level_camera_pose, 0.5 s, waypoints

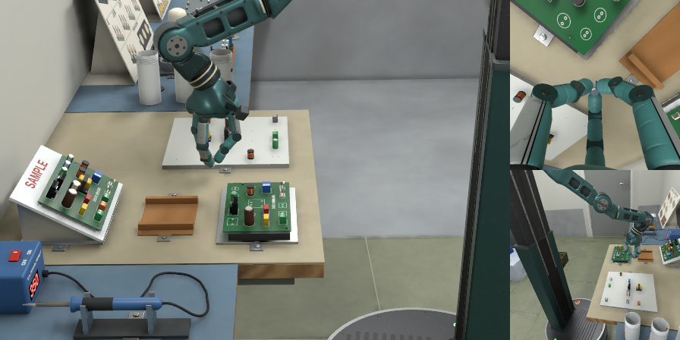R -99 685 1495, -5 100 0, -98 -5 -18, 7, tips 0 -12 151, 10 6 152, -11 6 152. Base. Camera 749, -1 43 90, 100 2 0
R475671624495600500402495482007t500500500i500500500m500500500 B500500500

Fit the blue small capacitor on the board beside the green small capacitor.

R485672609500600500427500569000t500509496i488493493m512493493
